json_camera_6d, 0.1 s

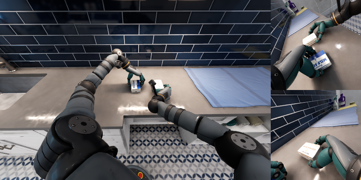R 158 -11 597, -13 -21 97, 96 -27 7, 64, tips 15 6 124, 23 87 125, 6 83 125, -10 43 56, -22 42 51. L 2 -35 616, 1 82 58, -100 1 -1, 61, tips 16 -8 125, 21 -84 126, 4 -84 125, -13 -83 121, -28 -82 109. Camera 1351, 0 -70 -71
{"right": {"position": [0.158, -0.011, 0.597], "rotation": [-0.249, -0.939, -0.238, 0.960, -0.272, 0.072], "gripper": 0.064, "thumb": [0.015, 0.006, 0.124], "index": [0.023, 0.087, 0.125], "middle": [0.006, 0.083, 0.125], "ring": [-0.010, 0.043, 0.056], "little": [-0.022, 0.042, 0.051]}, "left": {"position": [0.002, -0.035, 0.616], "rotation": [0.013, 0.576, -0.818, -1.000, 0.012, -0.007], "gripper": 0.061, "thumb": [0.016, -0.008, 0.125], "index": [0.021, -0.084, 0.126], "middle": [0.004, -0.084, 0.125], "ring": [-0.013, -0.083, 0.121], "little": [-0.028, -0.082, 0.109]}}

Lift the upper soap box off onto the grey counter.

{"right": {"position": [0.157, -0.010, 0.592], "rotation": [-0.249, -0.939, -0.238, 0.959, -0.273, 0.072], "gripper": 0.075, "thumb": [0.015, 0.000, 0.124], "index": [0.023, 0.093, 0.125], "middle": [0.006, 0.091, 0.125], "ring": [-0.010, 0.041, 0.058], "little": [-0.021, 0.041, 0.051]}, "left": {"position": [0.002, -0.039, 0.613], "rotation": [0.013, 0.576, -0.818, -1.000, 0.012, -0.007], "gripper": 0.072, "thumb": [0.016, -0.001, 0.125], "index": [0.021, -0.091, 0.126], "middle": [0.004, -0.091, 0.125], "ring": [-0.013, -0.091, 0.121], "little": [-0.028, -0.092, 0.108]}}
